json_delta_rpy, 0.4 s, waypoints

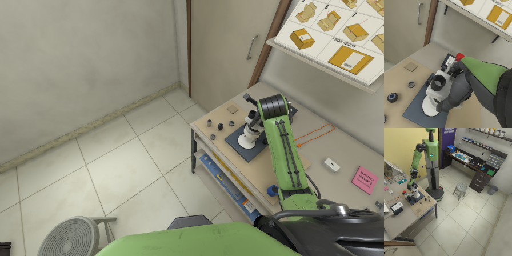R 507 -339 215, 14 8 -99, 56 -83 1, 85, tips 15 -3 124, 21 97 125, 4 97 125, -13 97 122. Base. Camera 122 -8 742, 57 -6 -82, -11 -99 0

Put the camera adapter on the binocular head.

{"arm": {"position": {"x": 3.4, "y": 2.0, "z": 51.9}, "rotation": {"roll": -0.7, "pitch": -0.6, "yaw": -0.6}, "thumb": {"thumb_x": -0.1, "thumb_y": 0.2, "thumb_z": 0.0}, "index": {"index_x": -0.1, "index_y": 0.0, "index_z": -0.1}, "middle": {"middle_x": 0.1, "middle_y": 0.4, "middle_z": -0.1}, "ring": {"ring_x": 0.1, "ring_y": 0.4, "ring_z": -0.1}}}
